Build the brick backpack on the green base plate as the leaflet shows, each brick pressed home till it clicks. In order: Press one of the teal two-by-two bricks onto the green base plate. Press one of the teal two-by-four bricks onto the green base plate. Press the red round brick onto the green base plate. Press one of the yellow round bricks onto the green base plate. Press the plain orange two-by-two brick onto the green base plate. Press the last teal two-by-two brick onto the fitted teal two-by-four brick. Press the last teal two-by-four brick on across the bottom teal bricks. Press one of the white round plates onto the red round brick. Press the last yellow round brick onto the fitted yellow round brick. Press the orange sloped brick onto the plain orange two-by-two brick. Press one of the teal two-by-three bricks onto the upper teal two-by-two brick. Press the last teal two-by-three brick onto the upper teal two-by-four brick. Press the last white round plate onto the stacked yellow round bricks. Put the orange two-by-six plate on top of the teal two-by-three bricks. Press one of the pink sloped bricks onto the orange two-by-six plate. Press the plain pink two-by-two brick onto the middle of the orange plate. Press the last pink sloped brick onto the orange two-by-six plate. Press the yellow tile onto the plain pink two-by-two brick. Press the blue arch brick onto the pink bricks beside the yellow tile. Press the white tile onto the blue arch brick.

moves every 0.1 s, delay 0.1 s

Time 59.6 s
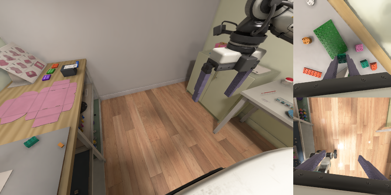C543 R561568323500600500598500519128e622529289 L334625146500600500403500524031e399521144 E480543

L505494486500495500500
L509497477500491500500
L512503469500487500500
L513507463500485500500
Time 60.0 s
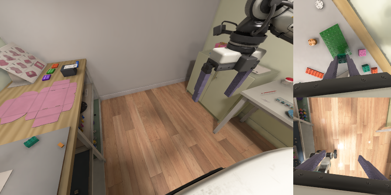C543 R561568323500600500598500519128e622529289 L337624139500600500401500514031e401520142 E480543

L513509461500485500500
L513512464500486500500
L512515469500488500500
L507516479499492500500
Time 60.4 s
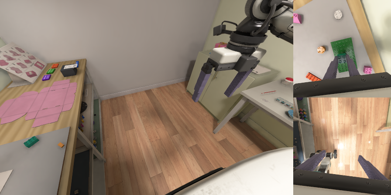C543 R561568323500600500598500519128e622529289 L343629123500600501400500492031e406524139 E480543

L503515490499496500500
L501509497
L501503499
L500501500
